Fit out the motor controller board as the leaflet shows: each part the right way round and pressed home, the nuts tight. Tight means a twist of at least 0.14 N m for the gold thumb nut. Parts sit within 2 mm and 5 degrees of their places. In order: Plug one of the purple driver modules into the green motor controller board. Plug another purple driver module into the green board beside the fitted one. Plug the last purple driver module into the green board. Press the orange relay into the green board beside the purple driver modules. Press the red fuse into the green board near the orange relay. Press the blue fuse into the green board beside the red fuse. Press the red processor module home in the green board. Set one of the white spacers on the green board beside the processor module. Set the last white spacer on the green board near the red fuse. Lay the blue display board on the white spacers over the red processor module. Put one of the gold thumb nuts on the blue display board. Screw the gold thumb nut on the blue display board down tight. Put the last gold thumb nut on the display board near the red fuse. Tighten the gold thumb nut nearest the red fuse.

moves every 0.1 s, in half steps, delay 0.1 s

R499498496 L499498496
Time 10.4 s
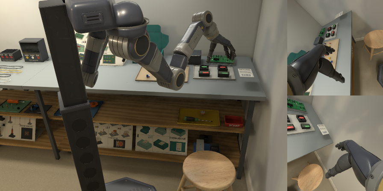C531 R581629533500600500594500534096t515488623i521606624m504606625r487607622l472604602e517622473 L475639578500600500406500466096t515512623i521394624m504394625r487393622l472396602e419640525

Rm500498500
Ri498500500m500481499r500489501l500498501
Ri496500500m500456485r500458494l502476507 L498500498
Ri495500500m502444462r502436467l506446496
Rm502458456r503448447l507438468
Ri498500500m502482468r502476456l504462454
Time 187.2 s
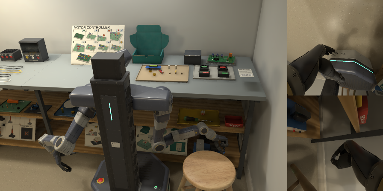C531 R612808566528586458583501556000t515537624i516554625m507544568r490541560l479540555e504778558 L353819570592538508532415542096t515512623i521394624m504394625r487393622l472396602e368748528

R500460500e498460500 L500460500e500460500
R500462500e498460500 L500460500e500460500
R502460500e498460500 L500458500e500460500
R502464500e498458502 L500462500e500460502
R500472498e493456508 L500470500e499462504
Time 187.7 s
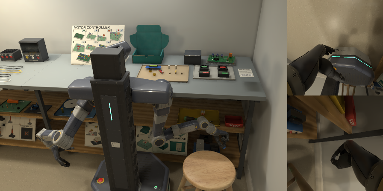C531 R612797566528586458583501556000t515537624i516554625m507544568r490541560l479540555e504767558 L353808570592538508532415542096t515512623i521394624m504394625r487393622l472396602e368737528

R500482500e493470508 L500482498e499474504
Re497488503
R500498500
R500498500
R500498500500500498500
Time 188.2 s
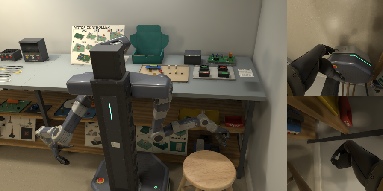C531 R612793566528586458583501556000t515537624i516554625m507544568r490541560l479540555e503760559 L353804570592538508532415542096t515512623i521394624m504394625r487393622l472396602e368731529

hold
R502498498
R502496491
R505490485502502502500e512506469
R510482471505506503500
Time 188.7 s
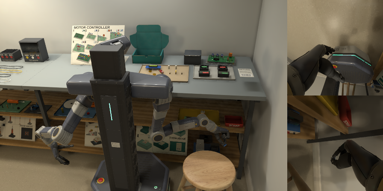C531 R613793566528586458583500556000t515537624i516554625m507544568r490541560l479540555e503760560 L353804570592538508532415542096t515512623i521394624m504394625r487393622l472396602e368731529

R513474456505510503500e538502404
R516464441507512505500e542494403
R519456435509512504500
R513450430507512503500
R505450427505510503500
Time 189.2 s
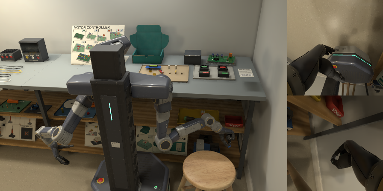C531 R616785553522589460588500548000t515537624i516554625m507544568r490541560l479540555e513760537 L353804570592538508532415542096t515512623i521394624m504394625r487393622l472396602e368731528

R491450430500498500500
R480454437493488497500
R474460446491486496500e474502504
R474466455493486495500e477502509
R478472466495488497500e482500504
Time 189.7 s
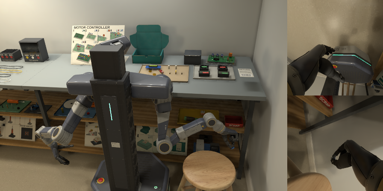C531 R613771535524588459586500551000t515537624i516554625m507544568r490541560l479540555e511759531 L353804570592538508532415542096t515512623i521394624m504394625r487393622l472396602e368731528

R484480473496492499500
R490488482496496499500
R494492489498496498500
hold
hold
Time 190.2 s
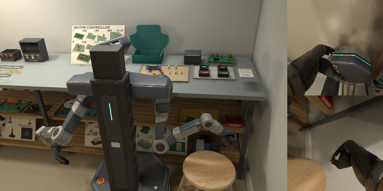C531 R609766528530586458582499557000t515537624i516554625m507544568r490541560l479540555e508759532 L353804570592538508532415542096t515512623i521394624m504394625r487393622l472396602e368731528

hold
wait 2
R500496500 L500496502
R500490500e502490498 L500490502e500490500
R500484500e500482500 L500482500e500482500
R500478500e500476502 L500476498e500476500
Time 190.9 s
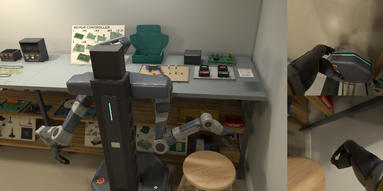C531 R609765528530586458582499557000t515537624i516554625m507544568r490541560l479540555e508758531 L353803570592538508532415542096t515512623i521394624m504394625r487393622l472396602e368731528

R500472500e500470502 L500470500e500470500
R502466500e500464502 L500464500e500464500
R502460500e502460498 L502460500e500460500
R500454500e504458491 L502454500e502458498
R500450500e506458489 L500450500e502458498
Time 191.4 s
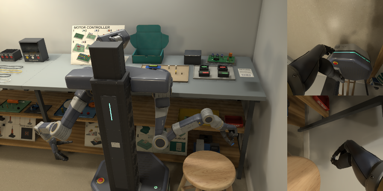C531 R609756528530586458582499557000t515537624i516554625m507544568r490541560l479540555e508749531 L353794570592538508532415542096t515512623i521394624m504394625r487393622l472396602e368722528

R500454502e505458493 L500454500e500460498
R500460500e502460498 L500460500e500460500
R500464500e500460500 L500462500e500462502
R500462500e500460500 L500462502e500462502
R500460500e502460500 L500460502e500460500
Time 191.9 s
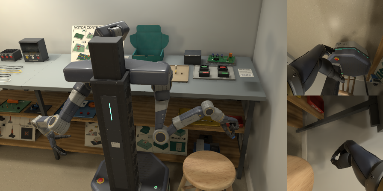C531 R609744528530586458582499557000t515537624i516554625m507544568r490541560l479540555e509738529 L353782570592538508532415542096t515512623i521394624m504394625r487393622l472396602e368710528

R500462500e500462502 L500462500e500460500
R500462500e502460500 L500462500e500460500
R502462500e500460500 L500462500e500462500
R502462500e500460502 L500462500e500462502
R500460500e500460502 L502458500e500460500
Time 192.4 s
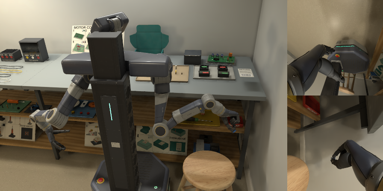C531 R609733528530586458582499557000t515537624i516554625m507544568r490541560l479540555e509727529 L353771570592538508532415542096t515512623i521394624m504394625r487393622l472396602e368700528

R500460500e500460500 L500458500e500460500
R500462500e500460500 L500462500e500460500
R500462500e500460502 L500462500e500460500
R500458500e502460500 L500458500e500460500
R500460502e502460498 L500458500e500460500
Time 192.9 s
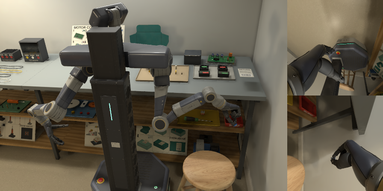C531 R609722528530586458582499557000t515537624i516554625m507544568r490541560l479540555e509716529 L353760570592538508532415542096t515512623i521394624m504394625r487393622l472396602e368688528

R500462502e502460498 L500460500e500460500
R502462500e502460500 L502460500e500460500
R502462500e500460502 L502462502e500460500
R500462500e501460504 L500462502e500462502
R500462500e499460504 L500462500e500462502
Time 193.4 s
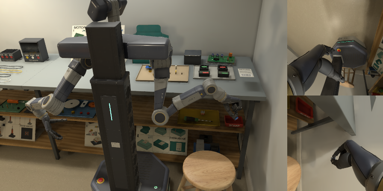C531 R609711528530586458582499557000t515537624i516554625m507544568r490541560l479540555e509705529 L353749570592538508532415542096t515512623i521394624m504394625r487393622l472396602e368677528

R500458500e500458500 L500458500e500458500
R500458500e502458498 L500456500e500458500
R500460500e502460500 L500460500e500460500
R500460500e502460500 L500460500e500460500
R500462502e500460502 L500462500e500460500
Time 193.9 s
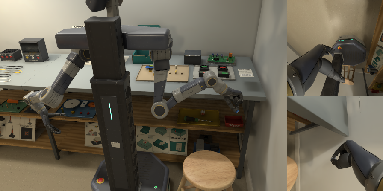C531 R609700528530586458582499557000t515537624i516554625m507544568r490541560l479540555e509693529 L353738570592538508532415542096t515512623i521394624m504394625r487393622l472396602e368666528

R500462502e500460502 L500462500e500460500
R502462500e500460500 L502460500e500460500
R502460500e502458498 L502458500e500460500
R500458500e502458498 L500458500e500460500
R500460500e502460500 L500458502e500460500
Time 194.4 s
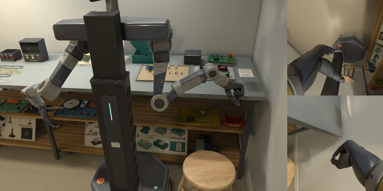C531 R609689528530586458582499557000t515537624i516554625m507544568r490541560l479540555e509682529 L353727570592538508532415542096t515512623i521394624m504394625r487393622l472396602e368655528

R500462500e500462502 L500460502e500460500
R500462500e500462502 L500462500e500462500
R500462500e500462500 L500462500e500462500
R500464500e500462502 L500464500e500462500
R502466500e501462504 L500464500e500462502
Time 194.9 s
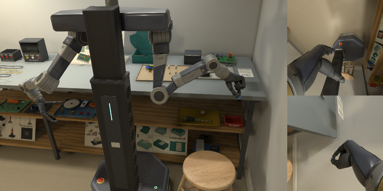C531 R609678528530586458582499557000t515537624i516554625m507544568r490541560l479540555e509672529 L353716570592538508532415542096t515512623i521394624m504394625r487393622l472396602e368644528

R502470500e498462509 L502468500e501464504
R500474502e496466511 L502474500e501468504
R500482502e498478509 L500482500e498476502
R500488502e500488502 L500488502e498488500
Re502494498
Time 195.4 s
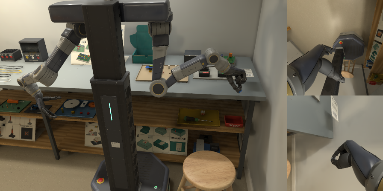C531 R609670528530586458582499557000t515537624i516554625m507544568r490541560l479540555e508663531 L353708570592538508532415542096t515512623i521394624m504394625r487393622l472396602e368635528

L500496500
hold
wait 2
B500500503
B501501514
B503503530
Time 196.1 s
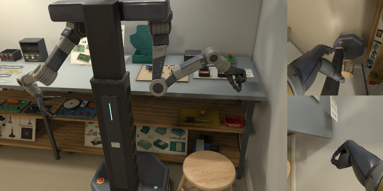C531 R609670528530586459582499558000t515537624i516554625m507544568r490541560l479540555e508662531 L353708570592538508531415542096t515512623i521394624m504394625r487393622l472396602e368635528

B504504545
B505505556
B505506564
B505506567
B505506566
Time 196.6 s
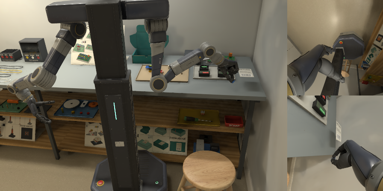C531 R607670558537586464570499571000t515537624i516554625m507544568r490541560l479540555e507662543 L348707554589538524523415547096t515512623i521394624m504394625r487393622l472396602e370635515

B505506560
B504505550
B503503536
B502501521
B501499511
